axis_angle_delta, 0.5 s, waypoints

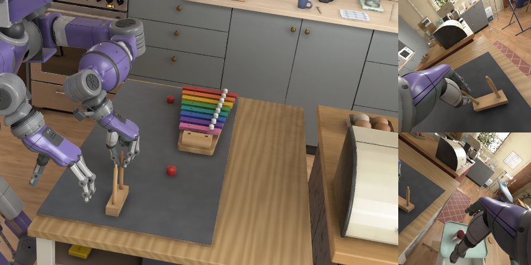R 388 -433 1097, 0 0 -100, 100 0 0, 96, tips 15 -12 123, 21 106 124, 4 106 125, -13 107 122. L 442 -148 998, 0 -1 -100, -98 -21 0, 3, tips 15 -36 125, 24 -54 126, 7 -53 126, -10 -41 66. Base. Camera 723 -1346 1767, -7 88 -48, 98 14 12

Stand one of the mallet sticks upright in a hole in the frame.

right position: 0.0 0.0 0.0
left position: 0.0 0.0 3.5; gripper: 0.0; thumb: 0.0 -0.7 -0.2; index: -0.1 0.4 -0.2; middle: 0.0 0.3 -0.1; ring: 0.0 0.0 -0.5
base: 0.0 0.0 0.0
